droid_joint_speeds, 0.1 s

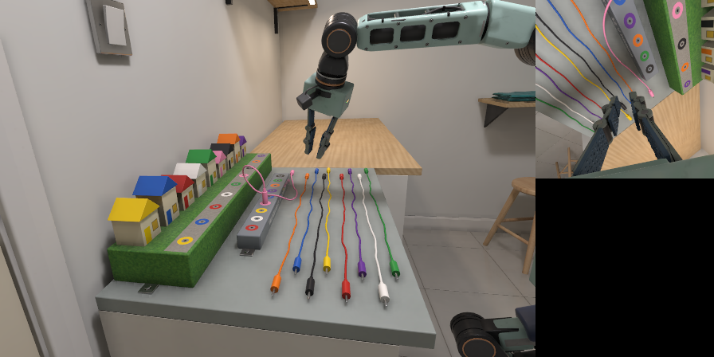R joints -3 24 -7 66 -21 77 -73, 612 -136 121, 20 -42 -89, 92 -24 32, 21. Torso joints 46. Base. Camera 559 659 303, 21 -93 -31, -98 -21 -5

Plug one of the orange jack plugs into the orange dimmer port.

[-0.23, 0.10, -0.29, 0.18, -0.42, -0.17, -0.69, 0.85, -0.010, 0.000, 0.000, 0.00]
